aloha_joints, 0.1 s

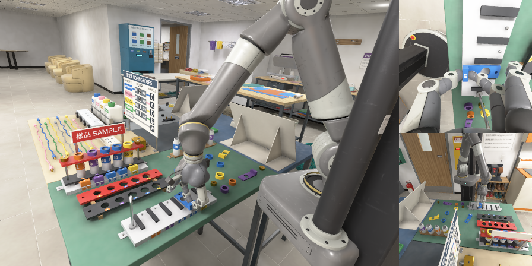R joints -48 22 15 130 -30 38 50, 269 334 858, 7 -7 -100, 94 34 4, 9, tips 0 -17 175, 30 102 174, 0 15 178, -30 102 174. Torso joints 725. Base. Camera -275 549 1347, 86 -35 -37, -35 -94 8
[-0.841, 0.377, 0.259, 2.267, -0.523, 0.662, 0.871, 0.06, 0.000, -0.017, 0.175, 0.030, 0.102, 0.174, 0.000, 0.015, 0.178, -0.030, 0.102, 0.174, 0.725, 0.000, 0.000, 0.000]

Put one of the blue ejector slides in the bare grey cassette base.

[-0.848, 0.385, 0.255, 2.267, -0.527, 0.653, 0.883, 0.00, 0.000, -0.009, 0.172, 0.030, 0.108, 0.169, 0.000, 0.001, 0.173, -0.030, 0.108, 0.169, 0.725, 0.000, 0.000, 0.000]
